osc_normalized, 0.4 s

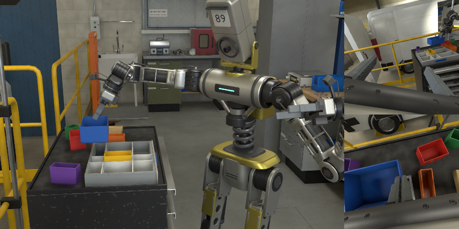R 480 -358 167, 40 -30 -86, -60 -80 0, 2. L 300 361 286, 75 -66 -7, -63 -66 -41, 110. Base. Camera 1313 911 586, -68 -68 -27, -71 70 0

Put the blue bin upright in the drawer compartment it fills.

[-0.393, 0.230, -0.138, 0.003, 0.010, -0.042, 1.00, 0.000, 0.000, 0.000, 0.000, 0.000, 0.000, -1.00, 0.000, 0.000, 0.000]
